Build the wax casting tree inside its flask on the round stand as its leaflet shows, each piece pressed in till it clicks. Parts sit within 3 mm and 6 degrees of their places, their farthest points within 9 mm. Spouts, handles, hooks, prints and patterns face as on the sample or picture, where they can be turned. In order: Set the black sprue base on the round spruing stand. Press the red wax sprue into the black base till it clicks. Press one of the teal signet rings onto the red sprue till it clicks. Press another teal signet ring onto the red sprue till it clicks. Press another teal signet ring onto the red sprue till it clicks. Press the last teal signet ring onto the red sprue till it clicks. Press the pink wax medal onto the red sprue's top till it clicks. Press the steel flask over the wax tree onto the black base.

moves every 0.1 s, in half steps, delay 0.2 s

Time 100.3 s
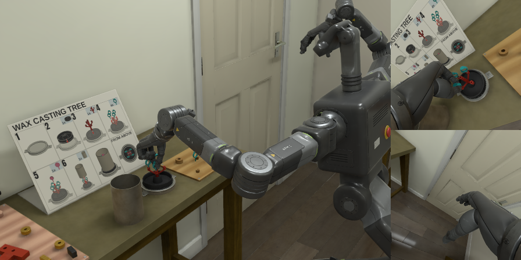C524 R628628723500600500422500562096t515488623i521606624m504606625r487607622l472604602e704633719 L465676575500600500578500437000t515461625i516447626m506456574r490460565l478461559e536648504

Lm500500498r499499498
Ll501500499
L502496500
L502494500
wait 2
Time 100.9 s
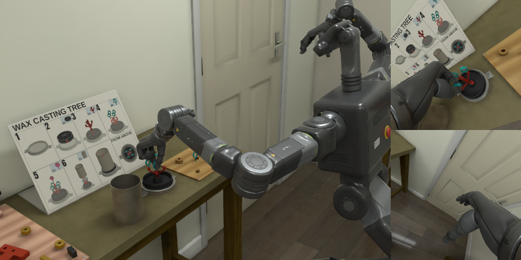C524 R628628724500600500422500562096t515488623i521606624m504606625r487607622l472604602e704633719 L465676575500600500578500437000t515461625i517448626m506456570r490459563l479461557e536648504

hold
hold
hold
L500500502
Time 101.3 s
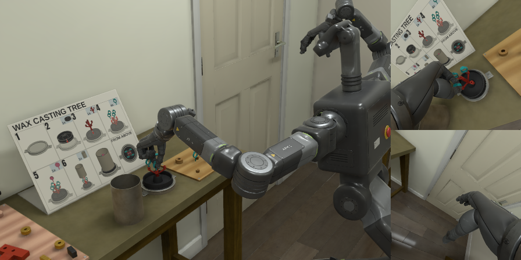C524 R628628724500600500422500562096t515488623i521606624m504606625r487607622l472604602e704633719 L465676575500600500578500437000t515462625i517448626m506456570r490459563l479461557e536648504

Lt500497499i500503499
Lt500499500i500501500
L502500500t500501500i500499500
Lt500501500i500499500
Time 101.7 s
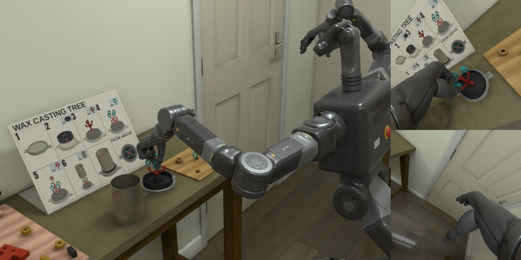C524 R628628724500600500422500562096t515488623i521606624m504606625r487607622l472604602e704633719 L465676575500600500578500437000t515462625i517448626m506456570r490459563l479461557e536648504

Lt500502500i500498500
Li500496500
L500498500t500505500i499490500m500500501r500500501
Lt501508499i498482500m500500502r500500502l500500502
